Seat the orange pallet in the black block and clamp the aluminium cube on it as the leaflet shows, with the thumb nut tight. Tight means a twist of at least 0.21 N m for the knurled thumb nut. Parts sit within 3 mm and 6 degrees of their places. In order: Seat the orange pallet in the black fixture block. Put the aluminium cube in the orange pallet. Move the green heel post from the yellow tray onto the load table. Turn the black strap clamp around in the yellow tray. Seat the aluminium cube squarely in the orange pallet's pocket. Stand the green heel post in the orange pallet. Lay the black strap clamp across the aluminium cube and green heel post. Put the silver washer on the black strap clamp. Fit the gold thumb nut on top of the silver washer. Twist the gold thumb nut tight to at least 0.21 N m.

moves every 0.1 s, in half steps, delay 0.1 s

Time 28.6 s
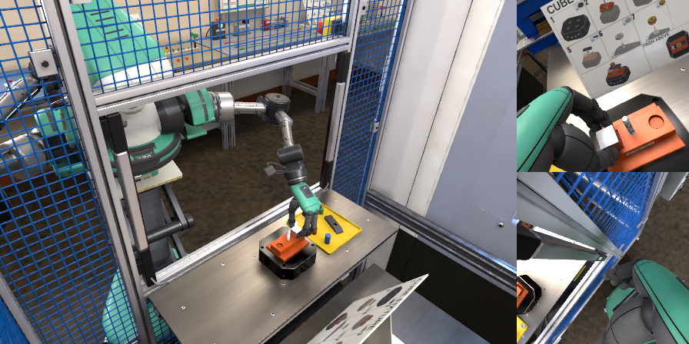C534 R415610438576558531471571436096t515488623i521606624m504606625r487607622l472604602e337614397 L534680445483597483431501573020t515472624i524437626m506437625r490458556l478458551e518635556

L500498500
L500498500
hold
hold
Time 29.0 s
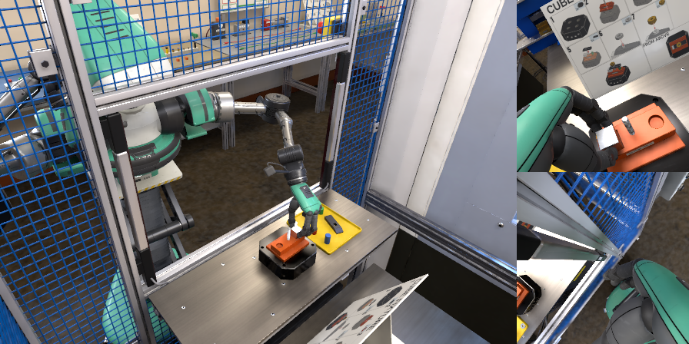C534 R415610438576558531471571436096t515488623i521606624m504606625r487607622l472604602e337614397 L534680445483597483431501573020t515472624i524437626m506437625r490457556l478458551e518635556

hold
hold
L498500501
L498504501
L498506501
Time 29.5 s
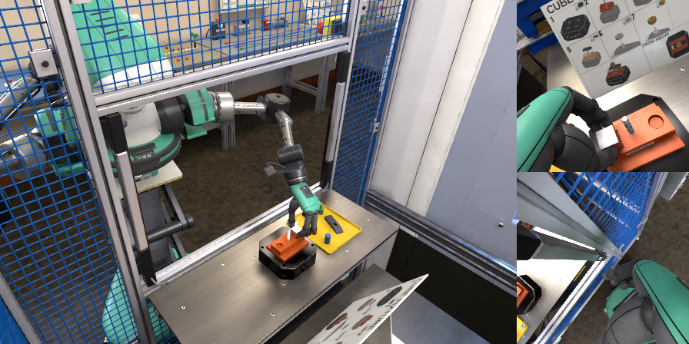C534 R415610438576558531471571436096t515488623i521606624m504606625r487607622l472604602e337614397 L534680445483597483431501573020t515472624i524437625m506437625r490457556l478458551e518635556

hold
hold
Lt501485496i499508497m500507498
Lt501494499i500503499m500503499
